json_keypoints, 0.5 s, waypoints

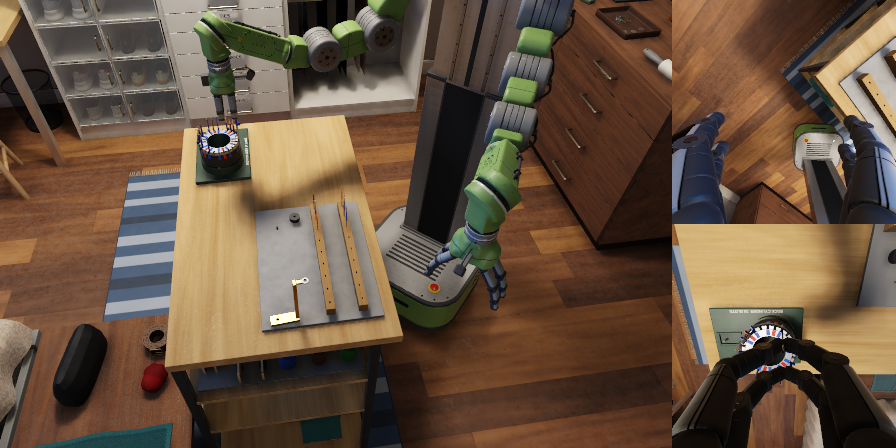R 505 -466 1031, 0 0 -100, 70 72 0, 0, tips 18 -6 145, 18 5 146, -18 5 145, -18 -4 145. L 654 346 1039, 0 0 -100, 0 -100 0, 126, tips 18 74 147, 18 -74 147, -18 -74 147, -18 74 147. Base. Camera 1329 492 1908, -55 -39 -74, -58 82 0
{"right": {"points": [504.7, -466.8, 1151.0, 498.2, -473.6, 1030.9, 512.1, -459.3, 1031.0], "thumb": [18.5, -6.2, 145.2], "index": [18.4, 5.0, 145.9], "middle": [-18.4, 5.0, 145.3], "ring": [-18.4, -4.3, 145.5]}, "left": {"points": [653.9, 345.8, 1158.7, 653.9, 272.7, 1038.7, 654.0, 418.8, 1038.7], "thumb": [18.4, 74.0, 146.6], "index": [18.4, -74.1, 146.5], "middle": [-18.4, -74.1, 146.5], "ring": [-18.4, 74.1, 146.5]}, "base": [0.0, 0.0, 0.000]}

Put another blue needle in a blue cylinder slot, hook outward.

{"right": {"points": [491.6, -498.9, 1144.4, 484.3, -506.2, 1024.5, 498.6, -492.2, 1024.4], "thumb": [18.5, 17.8, 130.2], "index": [18.4, -30.6, 119.6], "middle": [-18.4, -29.2, 120.1], "ring": [-18.4, 29.8, 119.5]}, "left": {"points": [654.0, 345.9, 1158.6, 654.1, 273.0, 1038.5, 654.1, 419.1, 1038.6]}, "base": [-0.1, 0.0, 0.000]}
